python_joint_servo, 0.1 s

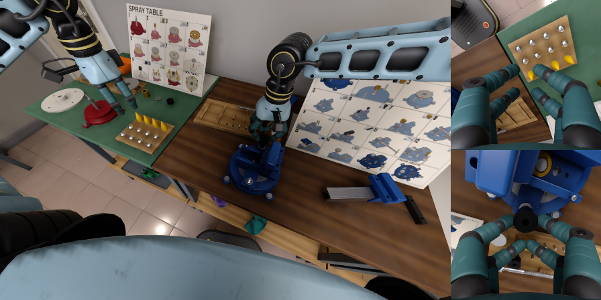R joints 125 20 -119 99 -59 72 148, 444 -47 95, 0 0 -100, -13 99 0, 25, tips 18 -21 130, 19 21 131, -19 7 126, -19 -7 126. L joints 106 77 -81 111 -77 112 89, 399 350 181, 0 0 -100, 62 79 0, 16, tips 19 17 131, 19 -16 131, -19 -16 131, -19 16 131. Torso joints 616. Base. Camera 123 15 454, 55 10 -83, 19 -98 0
right.servo_j([2.173, 0.349, -2.069, 1.723, -1.029, 1.261, 2.589])
right.gripper.move(0.025)
right.move_thumb(0.018, -0.021, 0.130)
right.move_index(0.019, 0.021, 0.131)
right.move_middle(-0.019, 0.007, 0.126)
right.move_ring(-0.019, -0.007, 0.126)
left.servo_j([1.852, 1.337, -1.409, 1.934, -1.343, 1.947, 1.552])
left.gripper.move(0.016)
left.move_thumb(0.019, 0.017, 0.131)
left.move_index(0.019, -0.016, 0.131)
left.move_middle(-0.019, -0.016, 0.131)
left.move_ring(-0.019, 0.016, 0.131)
torso.move(0.616)
base.move(0.000, 0.000, 0.000)

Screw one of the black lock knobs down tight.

right.servo_j([2.192, 0.350, -2.089, 1.728, -1.013, 1.250, 2.751])
right.gripper.move(0.029)
right.move_thumb(0.018, -0.024, 0.130)
right.move_index(0.019, 0.024, 0.131)
right.move_middle(-0.019, 0.010, 0.126)
right.move_ring(-0.019, -0.010, 0.126)
left.servo_j([1.851, 1.336, -1.409, 1.933, -1.344, 1.947, 1.552])
left.move_thumb(0.019, 0.016, 0.131)
